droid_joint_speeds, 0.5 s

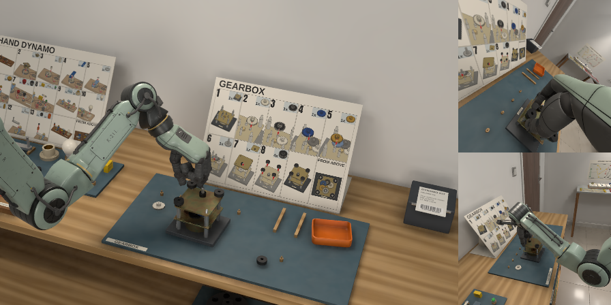R joints 22 20 98 -35 -99 56, 564 -311 984, 1 -2 -100, 2 -100 2, 13, tips 19 33 149, 21 79 150, 8 52 89, -13 48 80. Torso joints 736. Camera -777 -712 1944, 83 19 -53, 25 -97 4

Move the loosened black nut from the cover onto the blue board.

[-0.01, 0.04, -0.06, -0.04, -0.06, 0.13, 1.00, 0.004, 0.026, -0.006, 0.004, -0.024, -0.009, 0.000, 0.000, -0.008, 0.000, 0.001, -0.008, 0.000]
